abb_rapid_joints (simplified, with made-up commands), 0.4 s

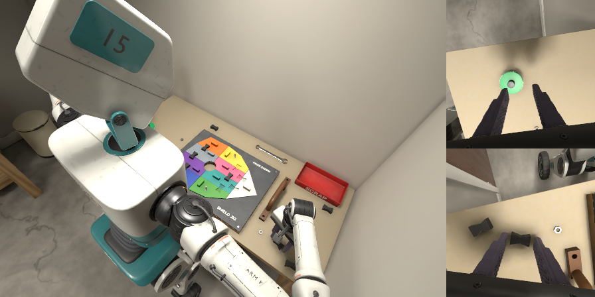R joints 71 100 -87 126 -97 75 -135, 285 -436 27, 0 0 -100, 30 95 0, 50. L joints 102 80 -96 114 95 -95 -52, 380 390 137, 0 -1 -100, 100 6 0, 46. Torso joints 389. Base. Camera -92 -421 882, 52 38 -76, 63 -78 5
T_ROB_R: MoveAbsJ [70.6,99.7,-87.1,126.0,-97.2,75.1,-135.1], v10, fine, tool0;
T_ROB_R: g_MoveTo 50.1;
T_ROB_L: MoveAbsJ [102.3,80.2,-95.6,114.4,94.8,-94.8,-52.2], v10, fine, tool0;
T_ROB_L: g_MoveTo 46.0;
Set_torso [389.4];
Set_base [0.0,0.0,0.0];

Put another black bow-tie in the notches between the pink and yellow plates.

T_ROB_R: MoveAbsJ [69.7,99.4,-88.0,125.6,-98.2,73.5,-134.8], v30, fine, tool0;
T_ROB_R: g_MoveTo 10.1;
